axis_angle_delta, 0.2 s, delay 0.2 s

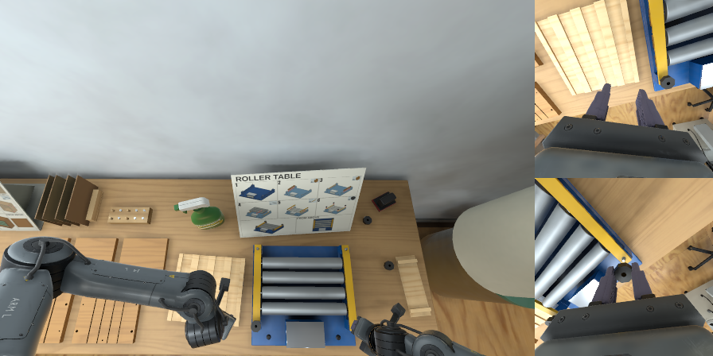R 80 -275 134, 0 1 -100, -53 -85 -1, 29. L 122 134 167, 0 1 -100, -46 -89 0, 46. Base. Head 0 69. Camera 216 0 1010, 36 0 -93, 0 -100 0

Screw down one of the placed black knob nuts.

right position: 0.0 0.0 0.0; rotation: 0.93 -0.37 -0.04 0.1; gripper: 1.8
left position: -2.8 -6.9 -2.6; rotation: -0.02 0.00 1.00 17.4
